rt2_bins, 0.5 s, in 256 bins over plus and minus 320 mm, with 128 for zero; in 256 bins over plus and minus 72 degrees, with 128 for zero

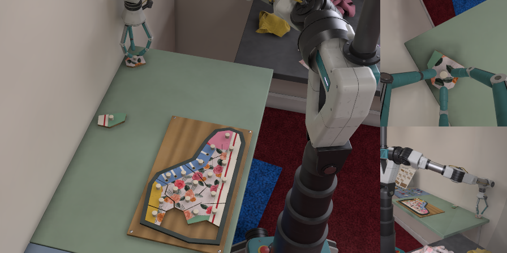R 498 -652 45, 4 -1 -100, -25 97 -2, 29, tips 0 -21 199, 18 10 200, -18 11 200. Base. Camera 462 1004 1420, -7 -68 -73, -100 9 1

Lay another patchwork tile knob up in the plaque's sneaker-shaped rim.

0 128 128 119 128 128 128 220 128 129 128 127 127 128 129 128 128 128 128 128
